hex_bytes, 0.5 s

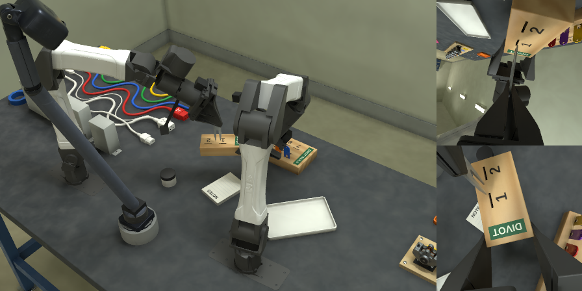R -3 942 1132, -57 82 7, 14 1 99, 61. L -60 861 1123, 82 57 -6, 7 1 100, 1. Camera 1063, -4 64 77, 100 7 0

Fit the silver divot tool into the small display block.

8008008008008008005387EB80189E8007F5815FFF
